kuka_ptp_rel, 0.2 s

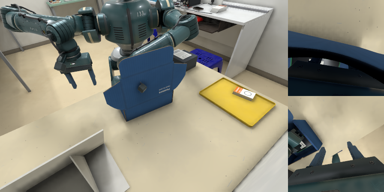R joints 124 51 -115 106 111 -87 50, 435 -238 157, 0 2 -100, 0 -100 -2, 70. L joints 97 1 -107 80 85 -76 96, 501 -43 17, 25 7 -97, 28 -96 0, 64. Torso joints 247. Base. Camera 960 -62 518, -73 9 -68, 18 98 -7

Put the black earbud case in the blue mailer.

R: PTP_REL {A1 0.08, A2 0.06, A3 0.01, A4 0.14, A5 0.00, A6 -0.01, A7 0.09}
L: PTP_REL {A1 0.65, A2 0.12, A3 0.58, A4 0.25, A5 0.45, A6 -0.67, A7 -0.10}
L: GRIP(70.7)
